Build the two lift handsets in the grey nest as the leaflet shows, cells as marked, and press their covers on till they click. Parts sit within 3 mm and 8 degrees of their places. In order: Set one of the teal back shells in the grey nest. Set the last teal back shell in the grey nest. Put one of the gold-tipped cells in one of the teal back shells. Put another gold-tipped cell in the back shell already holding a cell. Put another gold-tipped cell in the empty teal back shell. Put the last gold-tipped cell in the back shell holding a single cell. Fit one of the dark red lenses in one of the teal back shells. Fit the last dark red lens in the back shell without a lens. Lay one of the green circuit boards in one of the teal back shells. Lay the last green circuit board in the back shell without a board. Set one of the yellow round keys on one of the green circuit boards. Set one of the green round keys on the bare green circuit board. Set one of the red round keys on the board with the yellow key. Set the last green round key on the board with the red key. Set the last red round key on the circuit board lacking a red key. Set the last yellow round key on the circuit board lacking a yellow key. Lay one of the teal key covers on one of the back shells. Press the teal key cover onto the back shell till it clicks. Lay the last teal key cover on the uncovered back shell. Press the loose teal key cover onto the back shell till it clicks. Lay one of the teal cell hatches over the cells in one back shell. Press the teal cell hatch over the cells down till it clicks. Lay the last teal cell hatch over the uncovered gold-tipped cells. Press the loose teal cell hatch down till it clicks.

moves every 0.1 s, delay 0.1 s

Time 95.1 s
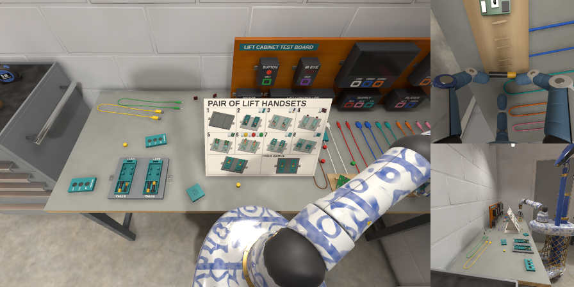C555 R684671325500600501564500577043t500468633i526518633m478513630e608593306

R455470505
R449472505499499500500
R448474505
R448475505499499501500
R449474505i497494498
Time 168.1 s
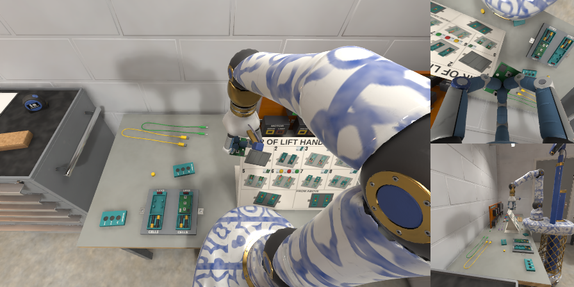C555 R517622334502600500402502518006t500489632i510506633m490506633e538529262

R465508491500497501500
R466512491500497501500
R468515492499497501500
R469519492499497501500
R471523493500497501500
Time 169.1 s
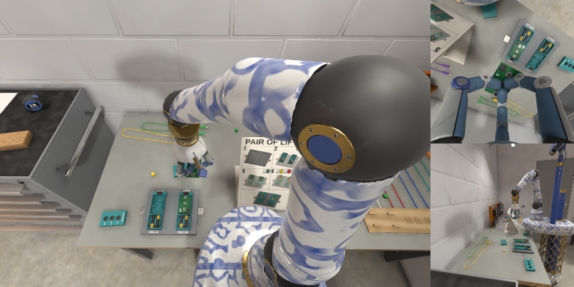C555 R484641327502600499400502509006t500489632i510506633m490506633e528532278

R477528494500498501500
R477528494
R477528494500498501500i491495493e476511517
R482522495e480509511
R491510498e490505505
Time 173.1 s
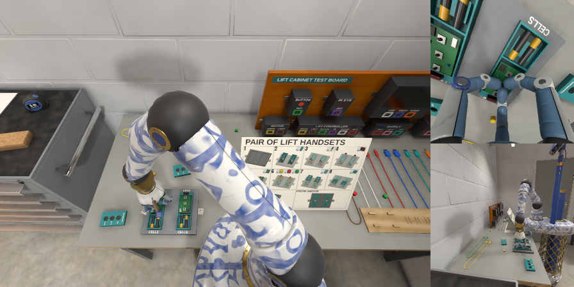C555 R447693318502600498400502501006t500489632i510506633m490506633e487562303

R500500500500500500500
Rt500504498i491495492m509498494
hold
hold
hold
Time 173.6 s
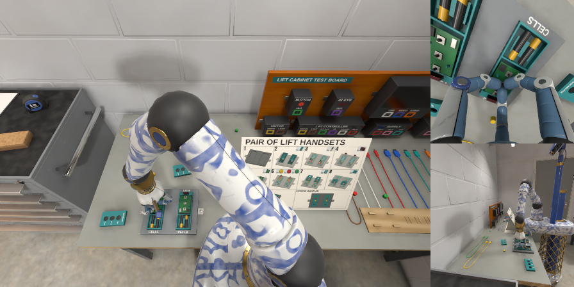C555 R447693318502600498400502502006t500489632i510506632m490506632e487562303

hold
R500499500t500502499i495497496m505499497
R500498500t500501500i499500500m501500500
Rt500499500i501501500m499500500
R501497500t500498500i502501500m498501500
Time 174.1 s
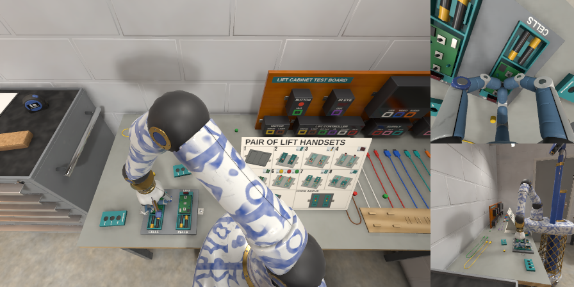C555 R447692318502600498400502502007t500489633i510506632m490506632e487561303

R500493500t500497500i503502500m497501500
R499489503i502501500m498501500
R495489516t500493500i506503500m494503500
R491492530i505503500
R487496540501500501500
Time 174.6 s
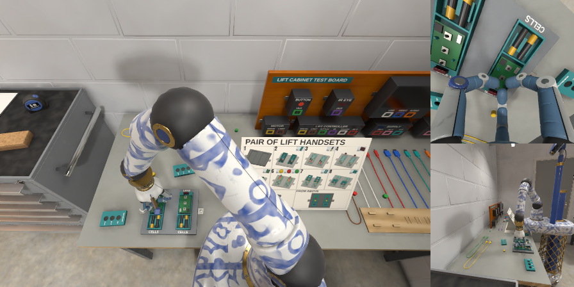C555 R446688321502600498400502502014t500485633i513508632m487508632e489560304

R484498546
R484500547501501501500
R485502546501501501500
R488506537
R491510528
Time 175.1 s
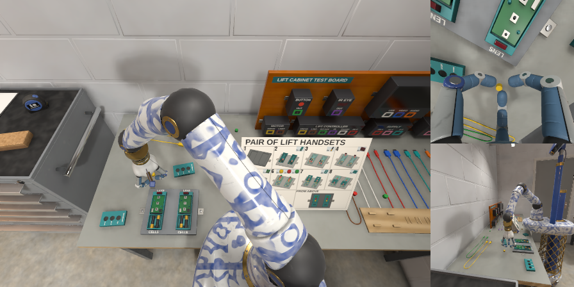C555 R439688343501600499400501502023t500480633i517510632m483510633e490570314

R495512515
R498511505501500501500
hold
hold
hold
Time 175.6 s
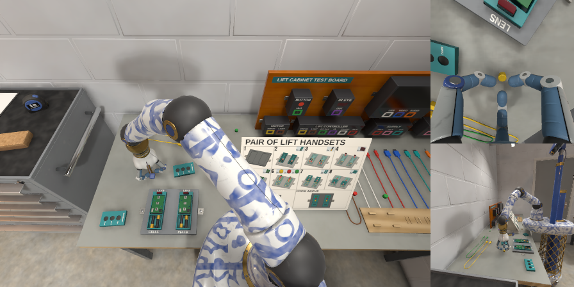C555 R436693351500600499400500502024t500480633i517510632m483510633e488577318

hold
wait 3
R501503499
R502506498
R501509498
R500511498
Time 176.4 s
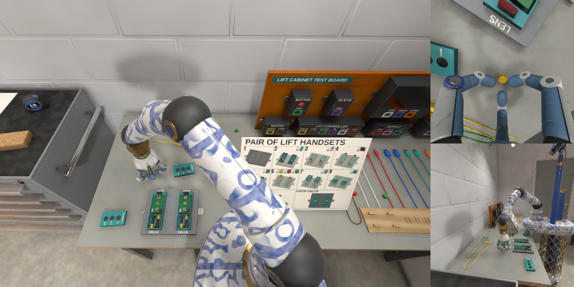C555 R437694351500600500400500502024t500480633i517510632m483510633e488577318

R500510499
R501507500
hold
hold
Rt500503500i498499500m502499500
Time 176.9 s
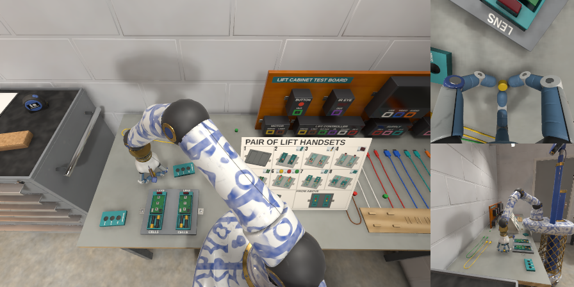C555 R437698350500600500400500502024t500480633i517510632m483510633e487580319

Rt500506500i496498500m504498500
Rm504498500
Rt500505500i496498500m504498500
Rt500504500i496497500m504498500
Rt500499500i499500500m501500500
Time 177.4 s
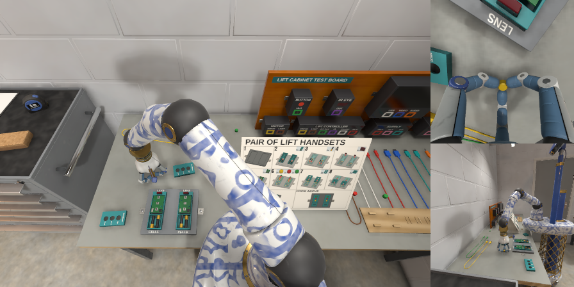C555 R437698350500600500400500502014t500486633i514508633m486508633e487580319

Rt500501498i497498497m503498497
Rt500503496i495497495m505497495
R500499500t500504497i495497496m505497496
R500493500t500503498
R500486498i496498498m504498498
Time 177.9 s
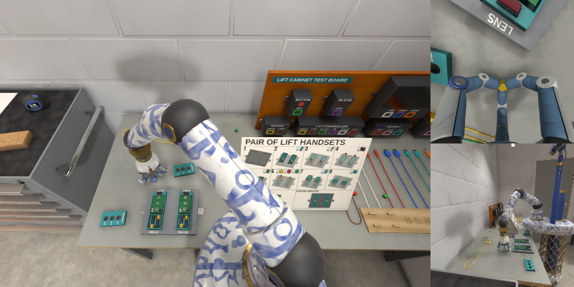C555 R437698350500600500400500502011t500487631i513507631m488507631e487580319

R503477490
R506472479
R511479464
R514490452
R516497446500500499500
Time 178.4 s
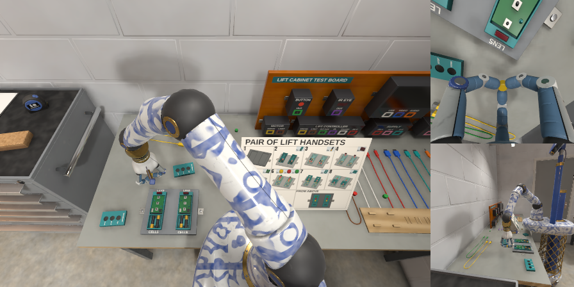C555 R439688342499600500400499502012t500487632i513507632m488507632e490568313

R516499447
R514500453
R512501462
R508502475
R505503485
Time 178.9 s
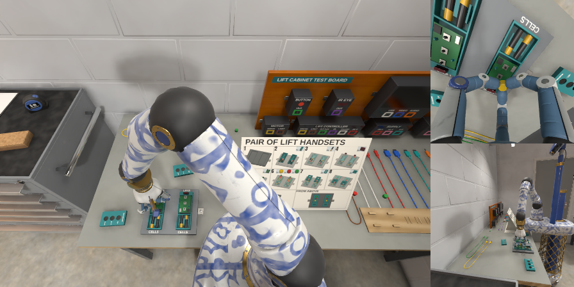C555 R446687316500600501400500502012t500487632i513507632m488507632e489557300

R502502493
hold
hold
hold
hold
hold
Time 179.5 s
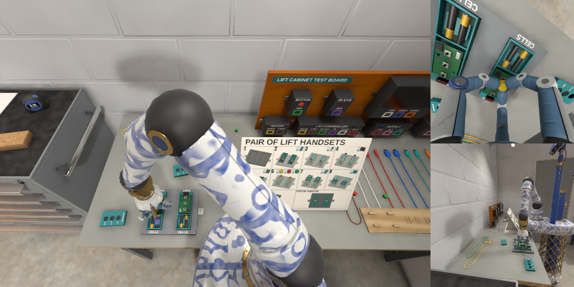C555 R447688312500600500400500502012t500487632i513507632m488507632e489557298

hold
R500501500
R500503500
R499504500500500501500
R499504500
R501504500
R501504500
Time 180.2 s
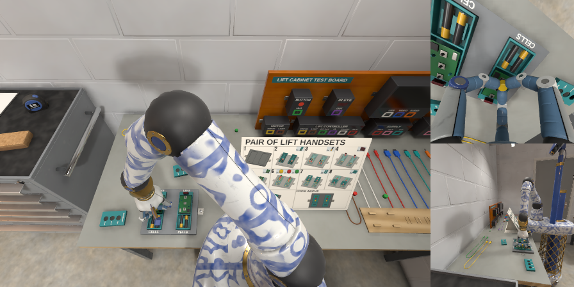C555 R447690312499600500400499502012t500487632i513507632m488507632e488558299

R500503500
R500502500
R500502500
R500502500
R500502500
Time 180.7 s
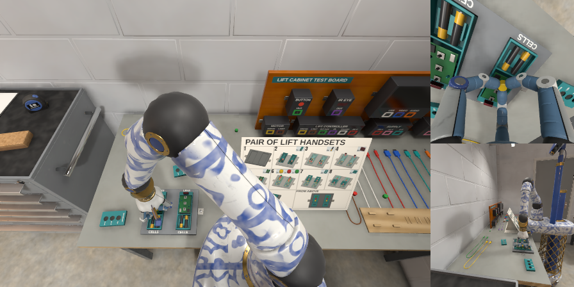C555 R447691312499600500400499502012t500487632i513507632m488507632e487559299

hold
hold
hold
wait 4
Rt500502499m504497497
hold
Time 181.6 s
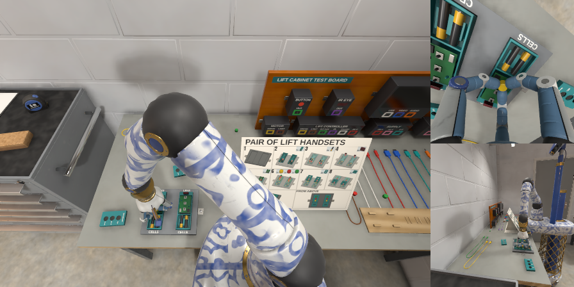C555 R447692312499600500400499502011t500487631i513507632m488507632e487559299

hold
hold
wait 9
Ri496497497m504498498
hold
hold
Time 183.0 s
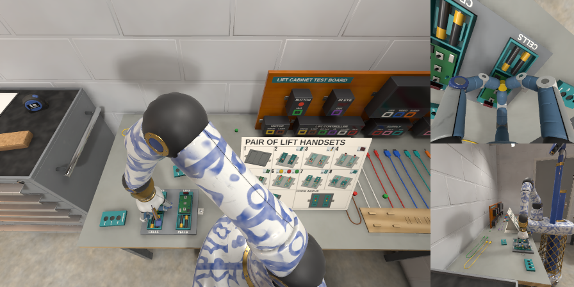C555 R447692312499600500400499502011t500487632i513507632m488506631e487559299

hold
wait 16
Rt500502499i497498498m503498498
Rt500501499i499499499m501499499
R500499500t500499500i501500500m499500500
Rt500499500i501501500m499501500
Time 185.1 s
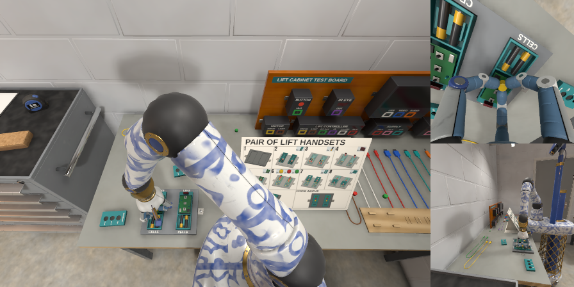C555 R447692312499600500400499502012t500486632i513507632m487507632e487559299

Rt500498500i501501500m498501500
Ri501501500
hold
Rt500498500
R500498500m500501500
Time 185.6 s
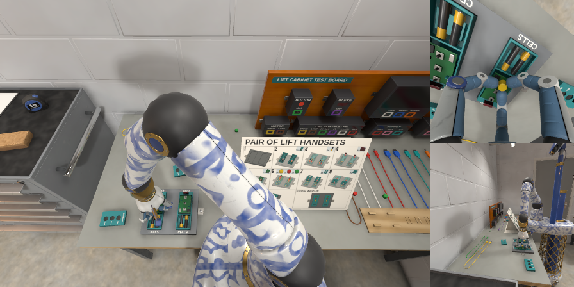C555 R447692312499600500400499502017t500484632i515508632m485508632e487559299

R500493500t500499501i501501501m500501501
R502488501t500497501i502502501m498502501
R509487511
R518488523500501500500t500498500i502501500
R527492534
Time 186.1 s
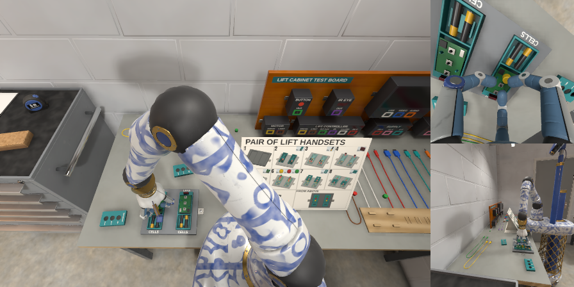C555 R450687315499600500400499502022t500480633i516510633m484509633e490556300

R532496539500501500500
R534499542500502500500
R534500543
R534500543501502499500
R533500542501503499500
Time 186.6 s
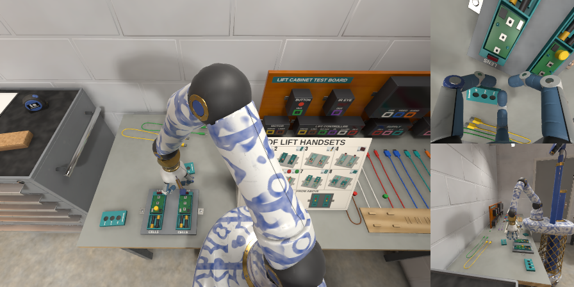C555 R467685336499600500400499505023t500480633i517510632m483510633e503555310

R534500542500503500500
R534500542500502500500
R534500542500502500500
R533499542501503500500
R534499542501503500500
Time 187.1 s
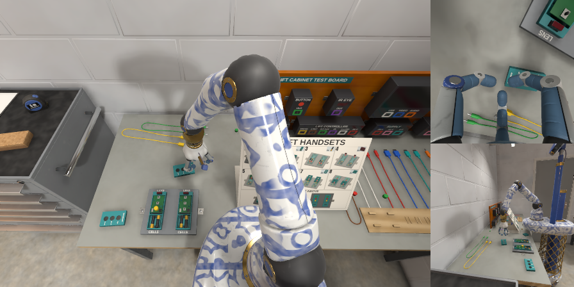C555 R486685358499600500400499510023t500480633i517510632m483510633e517557320

R534500542501503499500
R534500542500503499500
R534500543500503500500
R534500543
R534500542501502500500
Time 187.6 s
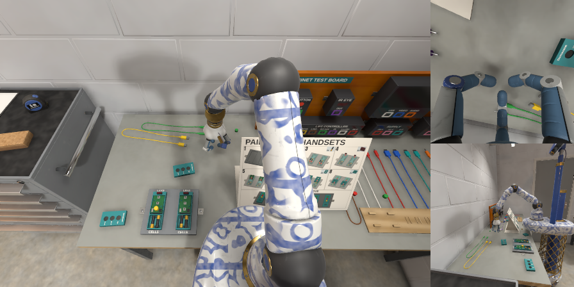C555 R504685381500600499401500515023t500480633i517510632m483510633e529564329

R534500542501502500500
R534500542501502500500
R534501541501502499500
R532503539501502499500
R526509532
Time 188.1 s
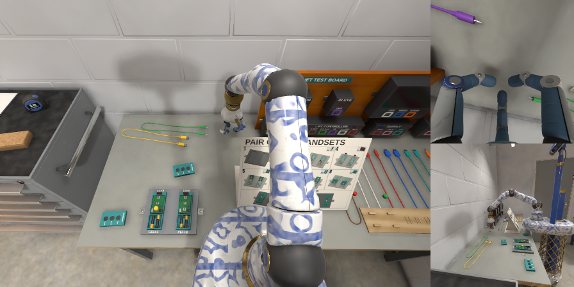C555 R522686403500600500402500518023t500480633i517510632m483510633e539576337

R518515523501501500500
R509516512
R503513504
R500507500
hold
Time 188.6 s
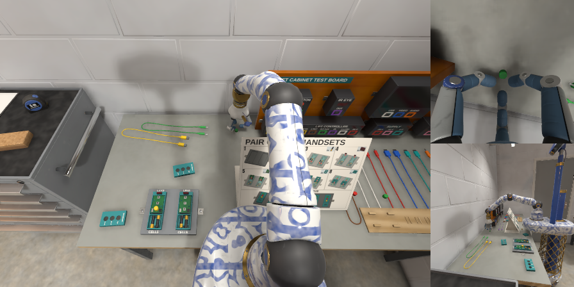C555 R529692411500600500402500519023t500480633i517510632m483510633e542588342

hold
R500500500
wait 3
R500501497
R501504495
R501509495
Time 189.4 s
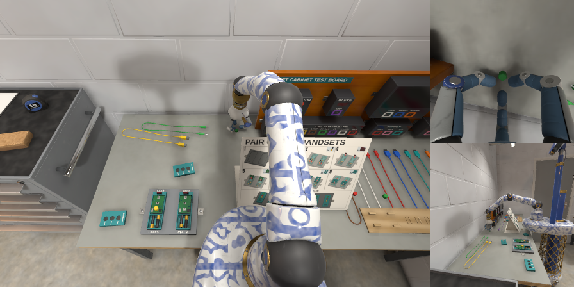C555 R529693410500600500402500519023t500480633i517510632m483510633e542588342

R501512497
R500511498
R500507499
hold
hold
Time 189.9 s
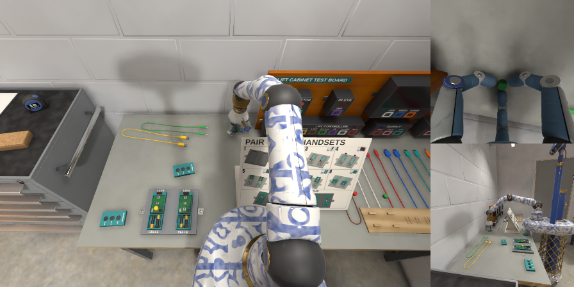C555 R529698409500600500402500519023t500480633i517510632m483510633e542590342

Rt500503500i498499500m503498500
Rt500506500i496498500m505497500
hold
Rt500504500i496498500m505497500
Rt500504500i496497500
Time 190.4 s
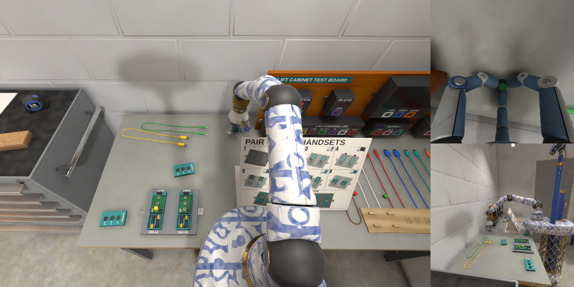C555 R529698409500600500402500519014t500485633i514508633m487507633e542590342

Rt500500499i499499499m502499498
Rt500502498i496498497m504498496
Rt500503497i495497495m506497495
Ri495497496m505497496
R500494500m504497497
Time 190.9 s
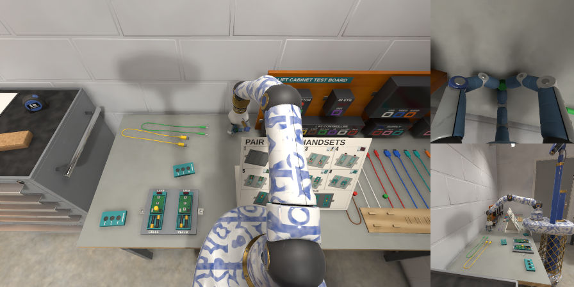C555 R529698409500600500402500519011t500486632i513507632m489506632e542590342

R499487499
R496478494m504498498
R492472487
R483477473
R475488462
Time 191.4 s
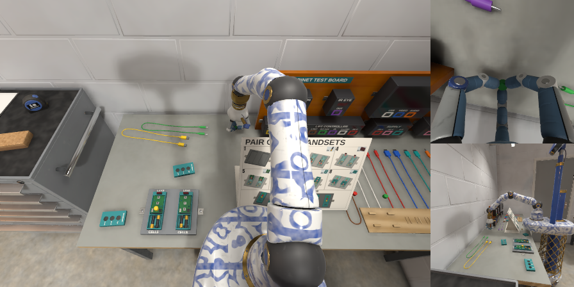C555 R527688405500600501402500520011t500486632i513507632m489506632e542582340

R472496456
R472498455
R472499454
R471500454
R471500455
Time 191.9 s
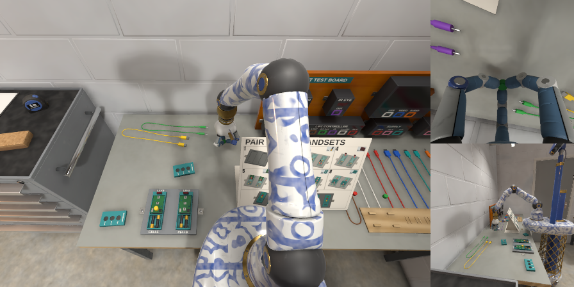C555 R512687382500600501402500520011t500486632i513507632m489506632e534566331

R471500455
R472499455
R472499455
R472500455
R472500456498499500500
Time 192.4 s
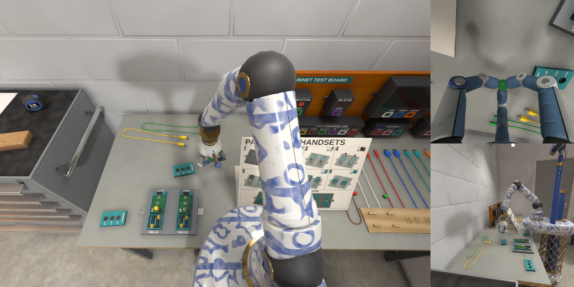C555 R496687358500600501402500520011t500486632i513507632m489506632e523557322

R472500456
R472500455499500500500
R472500456
R473499458
R478500464
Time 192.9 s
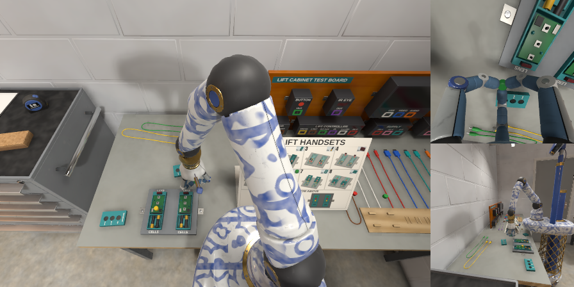C555 R481687335500600501402500520011t500486632i513507632m489506632e510552311

R482501471
R488502481
R493503488
hold
hold
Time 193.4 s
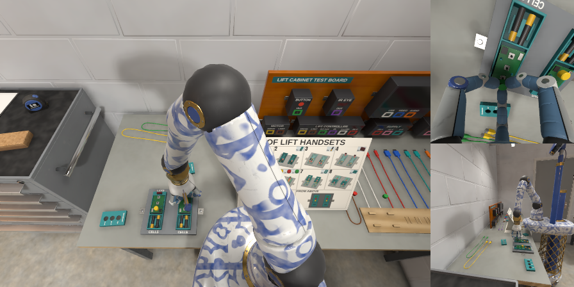C555 R473688323500600500402500520011t500486632i513507632m489506632e502551305

hold
hold
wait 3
R500500500500500499500
R500502500499500498500
R500503500499500498500
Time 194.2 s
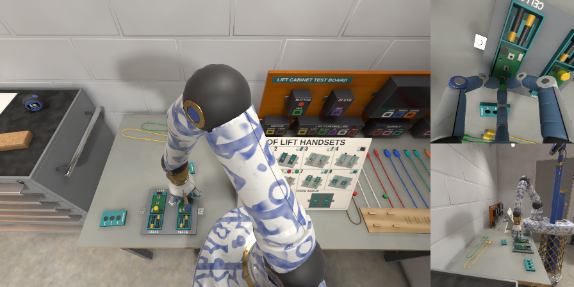C555 R473688323500600500402500520011t500486632i513507632m489506632e502551305

R500503500
R500503500500500499500
R500503500
R500503500
R500502500
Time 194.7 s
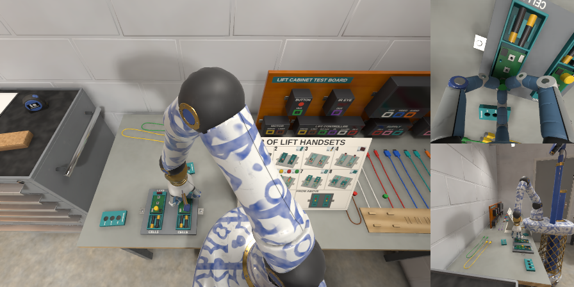C555 R473689323503600499402503520011t500486632i513507632m489506632e500553305

R500502500t500503498i496498498m503497498
R500503500
R500503500
R500502499
R500502499
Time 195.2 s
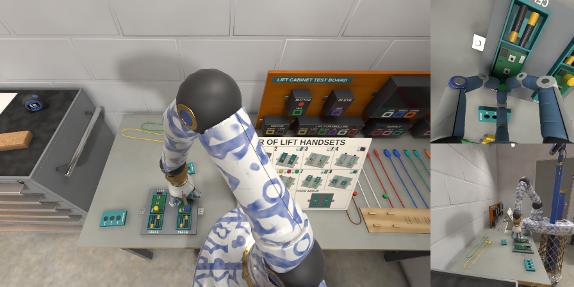C555 R473691323503600499402503520011t500486632i513507632m488506632e499554306

hold
hold
hold
hold
hold
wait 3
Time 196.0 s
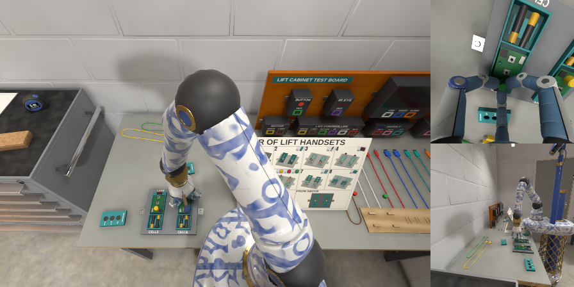C555 R473691323503600499402503520011t500486632i513507632m488506632e499554306

hold
hold
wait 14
Ri496497497m504499498
hold
hold
